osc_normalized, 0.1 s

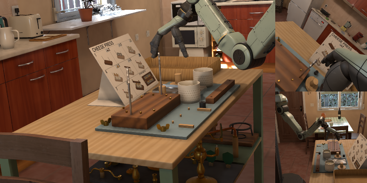R 649 -300 225, 0 0 -100, 100 0 0, 115, tips 19 -13 148, 27 125 149, 5 126 150, -16 126 145. Base. Camera 87 1520 574, 36 -90 -25, -93 -35 -8

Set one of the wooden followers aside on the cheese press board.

[0.001, 0.000, -0.025, 0.000, 0.000, 0.000, -1.00, 0.000, 0.000, 0.000, 0.000, 0.000, 0.000, 0.000, 0.000, 0.000, 0.000, 0.000, 0.000, 0.000, 0.000, 0.000]
